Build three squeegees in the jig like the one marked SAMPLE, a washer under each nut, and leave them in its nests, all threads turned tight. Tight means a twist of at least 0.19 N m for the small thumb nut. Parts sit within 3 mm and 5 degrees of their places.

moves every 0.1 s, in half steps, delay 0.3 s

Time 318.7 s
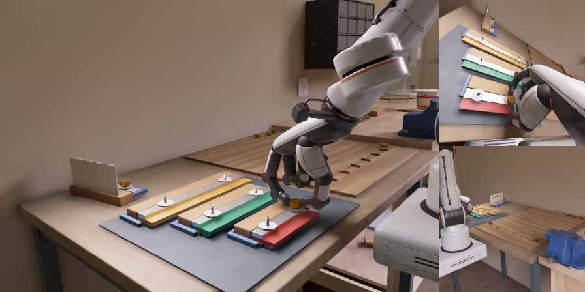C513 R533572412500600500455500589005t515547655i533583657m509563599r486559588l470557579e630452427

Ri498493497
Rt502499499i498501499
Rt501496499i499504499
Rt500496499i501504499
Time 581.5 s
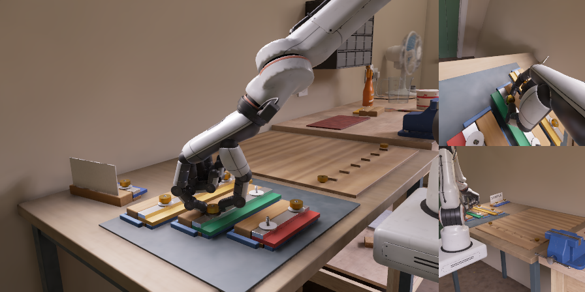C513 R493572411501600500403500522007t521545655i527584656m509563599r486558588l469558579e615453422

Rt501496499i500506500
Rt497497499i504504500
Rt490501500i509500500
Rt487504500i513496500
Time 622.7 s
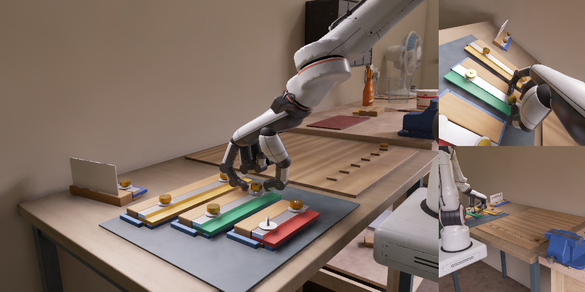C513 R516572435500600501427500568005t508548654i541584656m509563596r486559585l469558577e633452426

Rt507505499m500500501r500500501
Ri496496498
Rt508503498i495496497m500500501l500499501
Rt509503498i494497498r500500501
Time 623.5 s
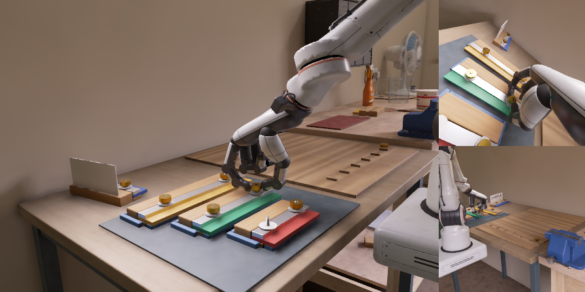C513 R516572435500600501427500568003t515548655i534583657m509563598r486558588l469557580e634452426

Ri498494497
Rt504499500i498502500m500500501
Rt503496500i499504500
Rt501496500i499505500
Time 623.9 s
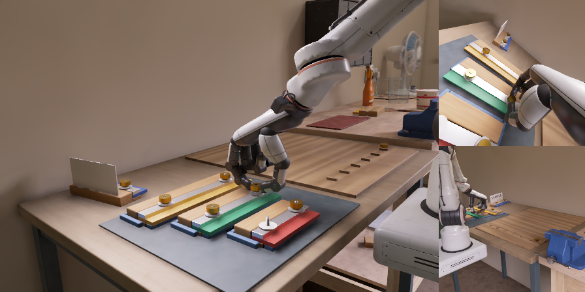C513 R516572435500600501427500568007t524546655i526585657m509563598r486558588l469557580e634452426

Rt495497499i503503499
Rt488501500i510499500
Rt484505500i515495500
Rt486508500i512493500
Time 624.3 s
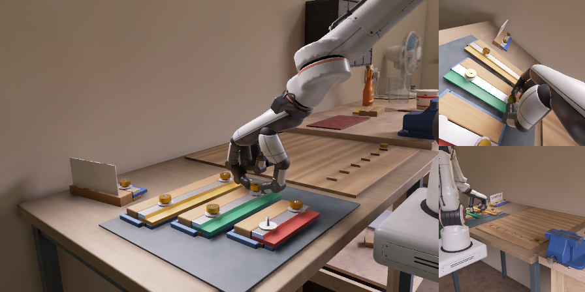C513 R516572435500600501427500568014t524542655i526590656m509563599r486558588l469557580e633452426

Rt494508499i505493499
Rt502508499i499492499
Rt506509498i495491497
Rt507506499
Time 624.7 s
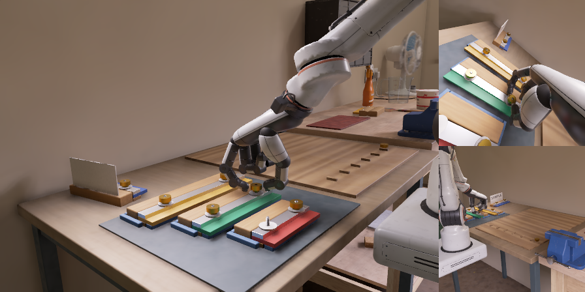C513 R516572435500600501427500568003t507549654i541583656m509563599r486558588l469557580e633452426

Ri495495498
Rt507503498
Rt508503498i494496497
Rt510503498i494497497
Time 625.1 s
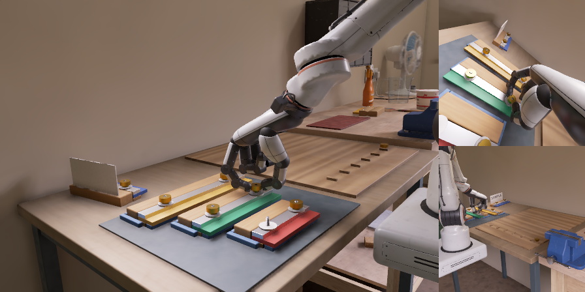C513 R516572435500600501427500568000t510552655i539580656m509563599r486558588l469557580e634452426

Rt511503497i493497496
Rt511505497i493496497
Rt511506497i494494497
Rt509507497
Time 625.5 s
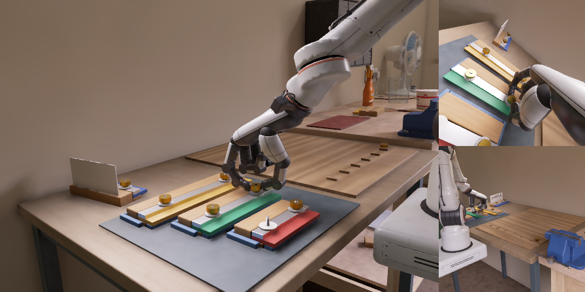C513 R516572435500600501427500568004t516548655i533584657m509563599r486558588l469557580e634452426

Rt506500500i498500500
Rt503498500i499503500
Rt502496499i499505499
Rt499497499i501503499
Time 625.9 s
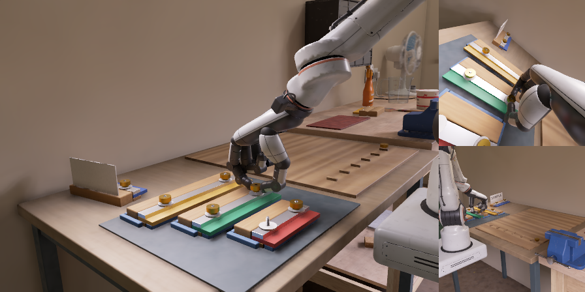C513 R516572435500600501427500568008t524545655i525586657m509563599r486558588l469557580e634452426

Rt492499500i508501500
Rt485504500i513496500
Rt484507500i514493500
Rt490508500i508493500
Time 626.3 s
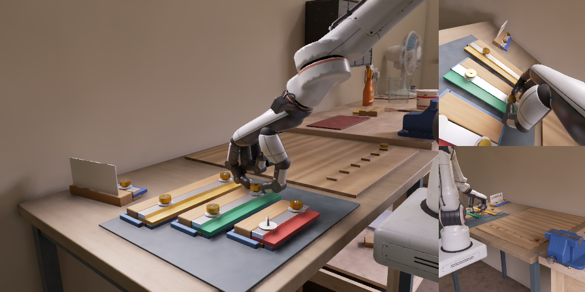C513 R516572435500600501427500568014t523542654i527590656m509563599r486558588l469557580e633452426

Rt499508499i502493499
Rt505509499i496492498
Rt507508498i495492497
Rt507505499
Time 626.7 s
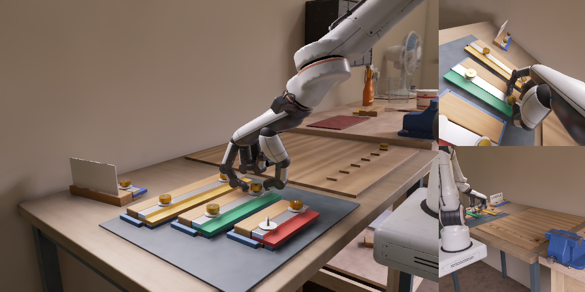C513 R516572435500600501427500568001t508550654i541582656m509563599r486558588l469557580e633452426

Rt507504498i495495497
Rt508503498i494495497
Rt509503498i493496497
Rt511504497i493496496
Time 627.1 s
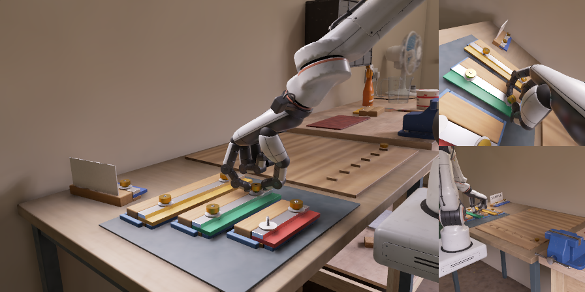C513 R516572435500600501427500568000t510551655i539581656m509563599r486558588l469557580e634452426

Rt511505497i493495497
Rt511506497i494494497
Rt509507497i496494497
hold
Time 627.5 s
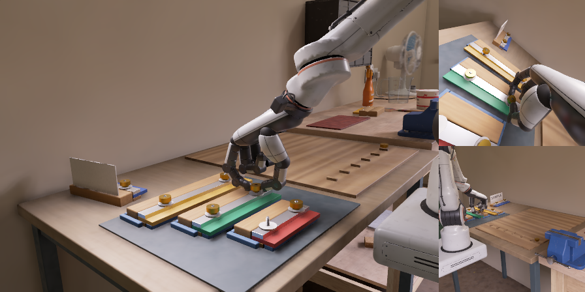C513 R516572435500600501427500568005t518547655i531585657m509563599r486558588l469557580e634452426

Rt503498499i499502499
Rt502495499i499505499
Rt500495500
Rt494498500i504502500
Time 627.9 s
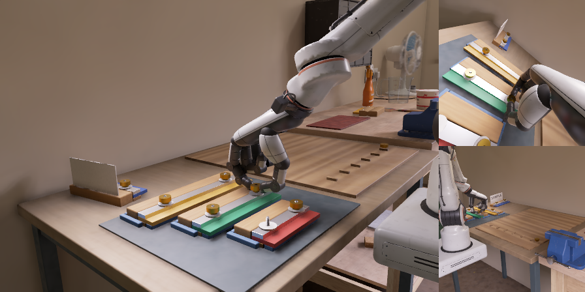C513 R516572435500600501427500568007t525546655i526585657m509563599r486558588l469557580e634452426

Rt487502500i511498500
Rt484506500i515494500
Rt488508500i511493500
Rt495508500i504493500
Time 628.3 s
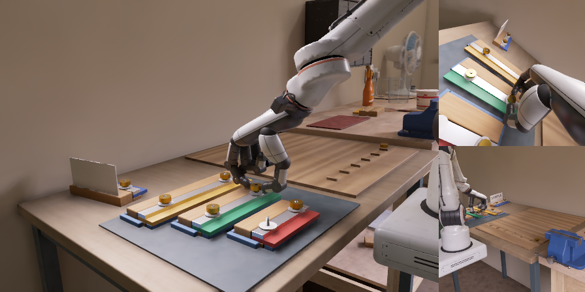C513 R516572435500600501427500568013t519542654i530590656m509563599r486558588l469557580e633452426

Rt503508499i498492499
Rt506509498i495491497
Rt507505499
Ri495495497
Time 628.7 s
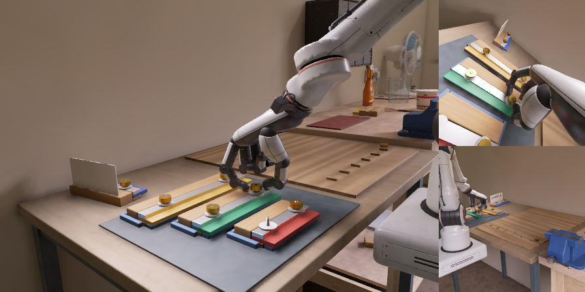C513 R516572435500600501427500568000t509552654i540580656m509563599r486558588l469557580e633452426

Rt507503498i494496497
Rt509503497i494497497
Rt510503497i494497497
Rt510504497i493496497
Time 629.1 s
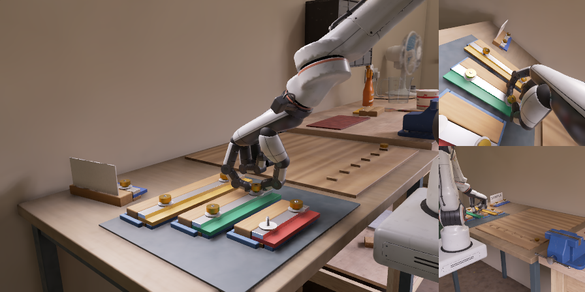C513 R516572435500600501427500568000t511551655i537580656m509563599r486558588l469557580e633452426

Rt510505497i493495497
Rt510506497i495494497
Rt509507497i498494497
Rt504500500i498501500
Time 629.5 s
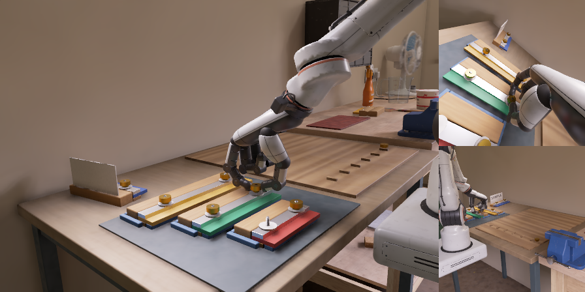C513 R516572435500600501427500568006t519547655i529585657m509563599r486558588l469557580e634452426

Rt503497500i499504500
Rt502496499i499505499
Rt497497499i502503499
Rt490500500i509500500
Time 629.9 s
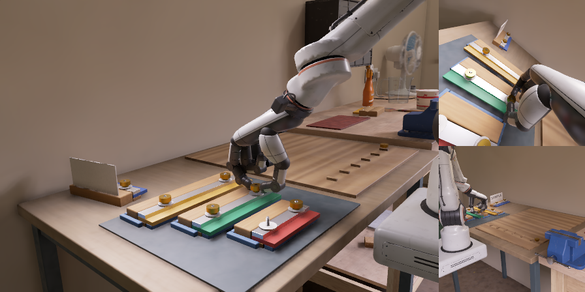C513 R516572435500600501427500568009t525544655i525587657m509563599r486558588l469557580e634452426

Rt484504500i514496500
Rt485507500i513493500
Rt492508500i507493500
Rt500508499i500492499
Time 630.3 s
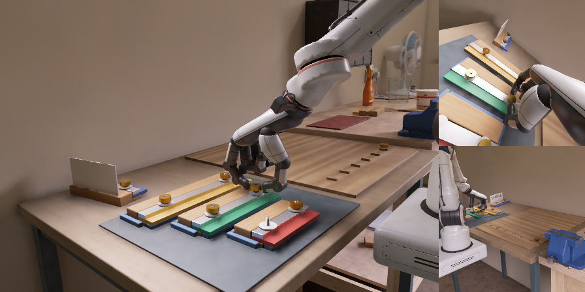C513 R516572435500600501427500568012t516543654i534589656m509563599r486558588l469557580e633452426

Rt506509499i496491498
Rt507508498i495492497
Rt506505499i495495498
Rt507504498i495496497
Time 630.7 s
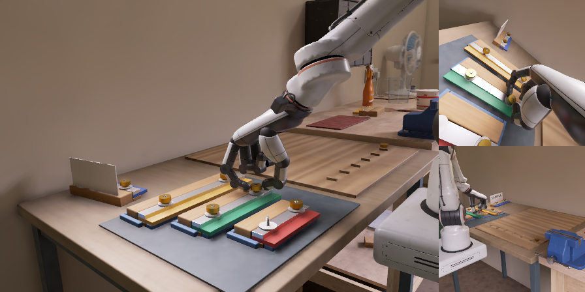C513 R516572435500600501427500568000t509552654i540580656m509563599r486558588l469557580e633452426

Rt508503498i494496497
Rt510503498i494497497
Rt510503497i493496496
Rt511504497i493496497
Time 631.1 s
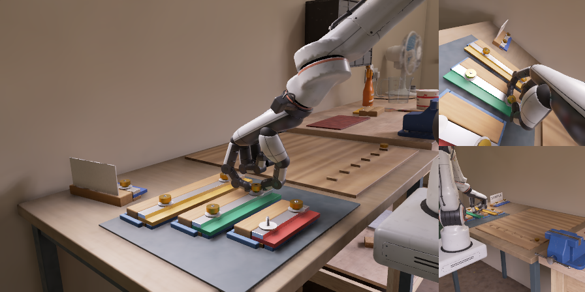C513 R516572435500600501427500568000t512551655i537581657m509563599r486558588l469557580e634452426

Rt511506497i494495497
Rt510507497
hold
Rt503498500i499502500
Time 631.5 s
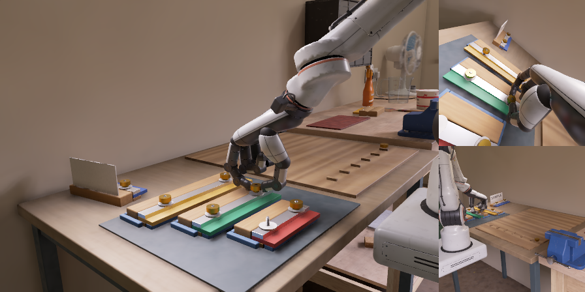C513 R516572435500600501427500568007t520546655i527585657m509563599r486558588l469557580e634452426

Rt502496500i499505500
Rt500496499i500504499
Rt493498499i506502499
Rt486503500i512497500
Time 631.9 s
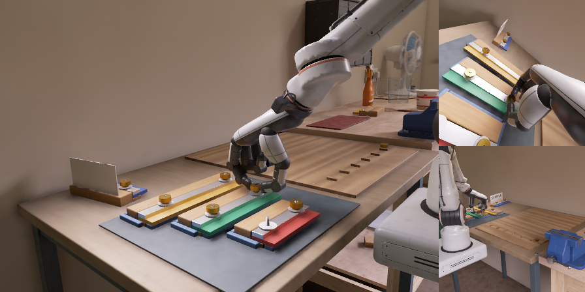C513 R516572435500600500427500568011t525543655i525588657m509563599r486558588l469557580e634452426

Rt484507500i515494500
Rt489508500i510493500
Rt497508499i502493499
Rt504508499i497492498
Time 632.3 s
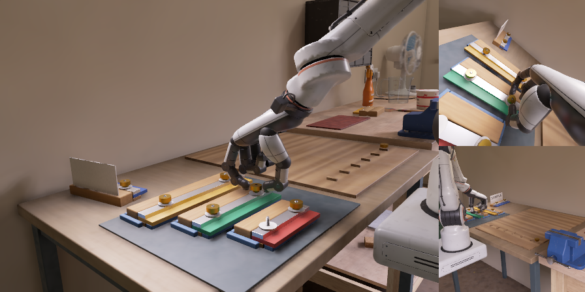C513 R516572435500600501427500568009t512545654i537587656m509563599r486558588l469557580e633452426

Rt507509498i495491497
Rt507505499i495494498
Rt507504499
Rt508504498i494495497
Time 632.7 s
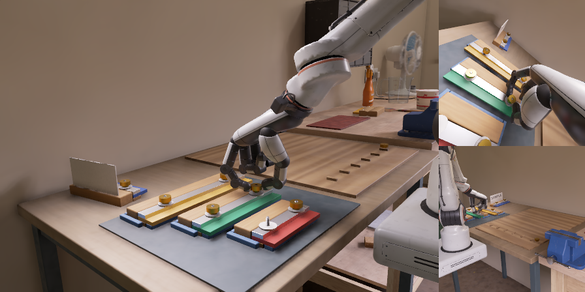C513 R516572435500600501427500568000t509552654i540580656m509563599r486558588l469557580e633452426

Rt509503498i494496497
Rt510504497i493496496
Rt511504497i493495496
Rt511505497i494494497
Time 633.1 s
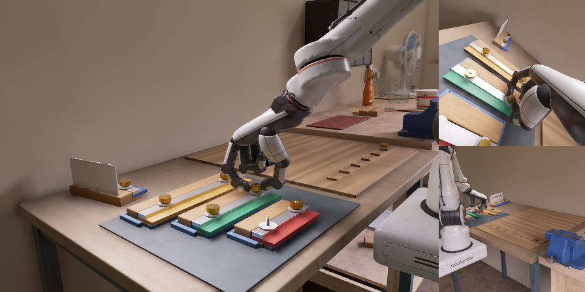C513 R516572435500600501427500568002t512550655i536583657m509563599r486558588l469557580e634452426

Rt510506497i496494497
Rt508507497
Rt503499500i498501500
Rt502496500i499504500
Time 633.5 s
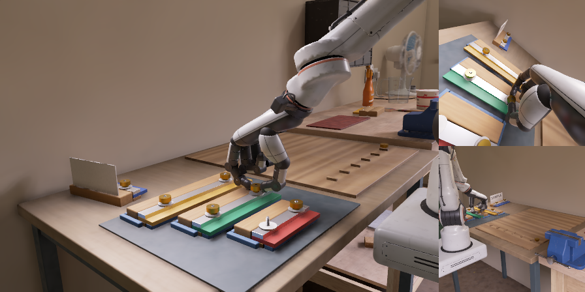C513 R516572435500600501427500568007t523546655i527585657m509563599r486558588l469557580e634452426

Rt501495500i499505500
Rt496497499i504503499
Rt488501500i510499500
R504502498t484505500i515495500
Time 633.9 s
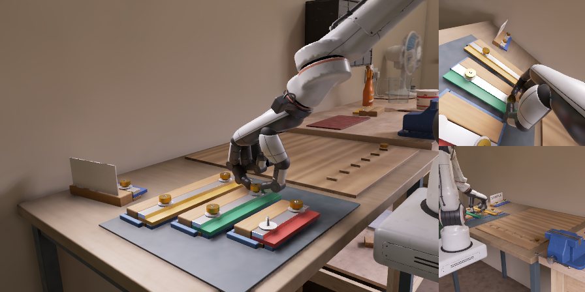C513 R516572435500600501427500568012t526543655i525589657m509563599r486558588l469557580e634452426

Rt486508500i512493500
Rt494508499i505493499
Rt501508499i498492498
Rt506509498i495491497
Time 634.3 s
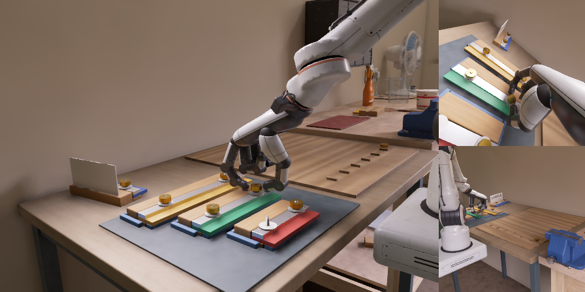C513 R516572435500600501427500568007t510546655i540585657m509563599r486558588l469557580e633452426

Rt507506499i495493498
Ri496495498
Rt507503499i495496498
Rt508503498i494496497
